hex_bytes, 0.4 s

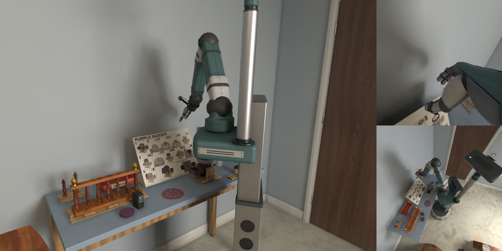R -34 340 1618, -51 83 24, 32 -8 94, 62, tips 16 8 124, 21 85 125, 4 86 125. Base. Camera 684, 0 23 97, 100 0 0

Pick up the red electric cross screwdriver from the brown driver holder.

63CC5D73E69F909A475AC800800800800800800800800800800800800
